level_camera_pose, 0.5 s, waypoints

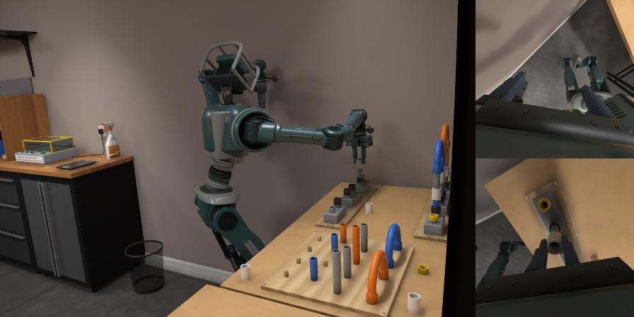R 531 435 1793, 1 100 -1, 74 -1 -67, 27. L 116 174 2141, 0 100 -1, 7 -1 -100, 110. Base. Camera 585, -2 21 98, 100 8 0
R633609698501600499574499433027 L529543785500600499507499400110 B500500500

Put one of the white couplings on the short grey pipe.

R633612698501600499574499433001
